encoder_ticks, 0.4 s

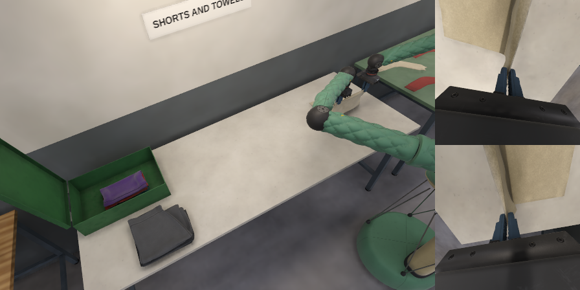R joints 109 34 -116 103 -78 71 -27, 779 -103 182, 0 1 -100, 100 1 0, 6. L joints 97 39 -101 103 -86 83 -25, 776 122 182, 0 0 -100, -100 -1 0, 6. Torso joints 678. Base. Camera -95 1289 1317, 63 -22 -75, -44 -89 -11
3289,2432,726,3217,1161,2859,1738,6,3156,2486,904,3225,1064,2990,1760,6,678,0,0,2048

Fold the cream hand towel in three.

3277,2444,699,3280,1119,2823,1794,7,3137,2504,878,3286,1030,2960,1806,7,676,0,0,2048
